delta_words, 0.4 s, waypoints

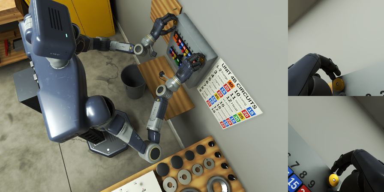R 298 656 471, 91 0 42, -11 -96 24, 36, tips 15 21 124, 24 73 126, 6 72 125, -10 41 63, -21 40 59. L 186 656 716, 91 1 42, 10 97 -24, 36, tips 15 -21 124, 24 -73 126, 6 -72 125, -10 -40 65, -21 -39 58. Base. Camera 1989, 3 92 39, 100 -3 0

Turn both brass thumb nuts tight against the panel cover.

R near 1 tipaway 0 close 10t500505500i500494500m500496500r500500502l500500500 L near 1 tipaway 0 close 15t500490500i500505499m500504500r500500502l500499501 B500500500
